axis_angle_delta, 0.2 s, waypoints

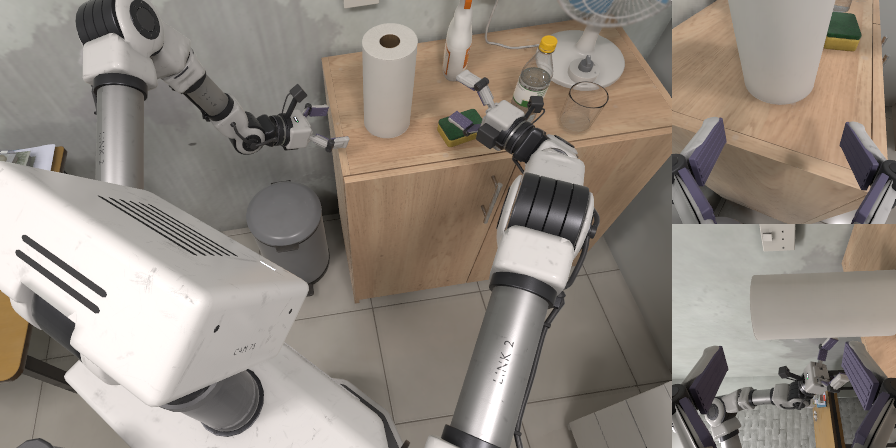R 728 97 982, 20 98 0, 0 0 -100, 96. L 621 319 860, 82 -43 -39, -46 -89 1, 96. Camera 69 -165 1664, 37 35 -86, 60 -80 -7

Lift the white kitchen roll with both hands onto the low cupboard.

done
